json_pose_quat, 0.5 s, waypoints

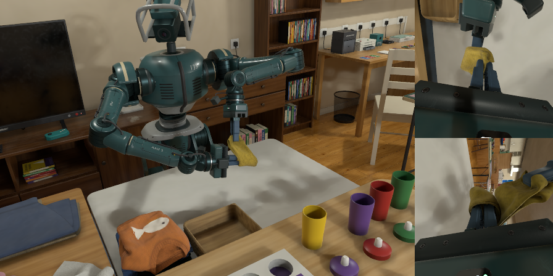R 477 101 897, 5 98 -17, -18 17 97, 4. L 432 89 965, 33 -18 -93, -94 0 -34, 5. Base. Camera 1445 -393 1496, -85 32 -42, 37 93 -6
{"right": {"position": [0.477, 0.101, 0.897], "rotation": [0.078, -0.050, 0.762, 0.641], "gripper": 0.004}, "left": {"position": [0.432, 0.089, 0.965], "rotation": [0.057, -0.681, 0.706, -0.185], "gripper": 0.005}, "base": [0.000, 0.000, 0.000]}

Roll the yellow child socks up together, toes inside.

{"right": {"position": [0.478, 0.101, 0.898], "rotation": [0.020, 0.021, 0.753, 0.658], "gripper": 0.000}, "left": {"position": [0.428, 0.085, 0.937], "rotation": [0.123, -0.674, 0.692, -0.229], "gripper": 0.000}}
